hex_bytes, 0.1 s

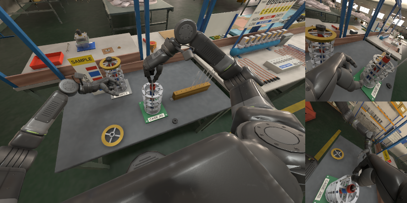R -1 335 355, -5 100 -1, -98 -6 -19, 0, tips 15 38 125, 17 53 126, 7 44 66, -10 41 59, -21 40 53. L -195 444 390, 81 58 -13, -15 0 -99, 29, tips 15 -16 125, 15 -76 125, 6 -44 74, -10 -40 66, -21 -39 60. Base. Head -21 54. Camera 686, 0 82 57, 100 0 0

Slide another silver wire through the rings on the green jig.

8097F78C1800800800FFF800800800800800800800800800800800800800800800800800800800800800B36800800800800800800800800800800800800800800800800800800800800
